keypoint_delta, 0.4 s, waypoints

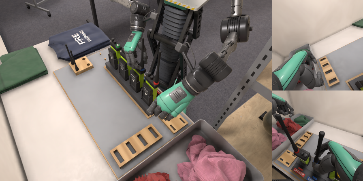R 22 559 586, 39 88 -28, -74 11 -67, 26, tips 15 26 124, 24 67 125, 7 67 125, -10 40 66, -22 39 59. L 75 515 329, -16 96 21, 81 0 59, 18, tips 17 -24 107, 17 -70 108, 6 -43 74, -10 -40 66, -22 -39 60. Base. Camera 786, 0 79 62, 100 0 0

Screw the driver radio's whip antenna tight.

R485502462495501588556495557t500499500i501501500m500500500r500500500l500500500 L500500500503500502496500497t500501500i500500500m500500500r500500500l500499499 B500500500
